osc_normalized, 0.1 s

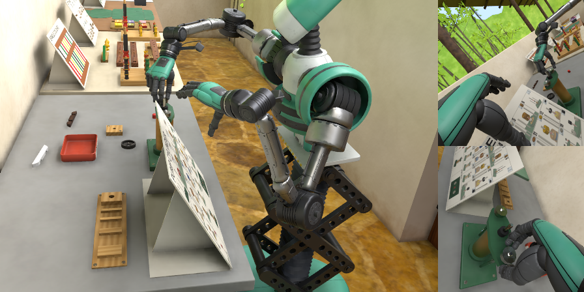R 473 -162 1012, 0 2 -100, 54 84 1, 36, tips 15 21 125, 24 72 126, 6 72 125, -10 40 66, -21 39 59. L 410 206 1118, 31 -52 -80, -41 69 -60, 96, tips 15 12 123, 21 -106 124, 4 -106 125, -13 -107 122, -28 -104 102. Base. Camera 578 1174 1536, -20 -86 -46, -98 19 7

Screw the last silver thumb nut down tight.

[0.004, 0.001, -0.001, 0.000, 0.001, -0.014, 0.40, 0.001, 0.040, 0.005, 0.000, -0.039, 0.003, 0.000, -0.025, 0.006, 0.000, 0.000, 0.000, 0.000, 0.000, 0.000, 0.000, 0.000, 0.000, 0.000, 0.000, 0.000, -1.00, 0.000, 0.000, 0.000, 0.000, 0.000, 0.000, 0.000, 0.000, 0.000, 0.000, 0.000, 0.000, 0.000, 0.000, 0.000, 0.000, 0.000, 0.000]
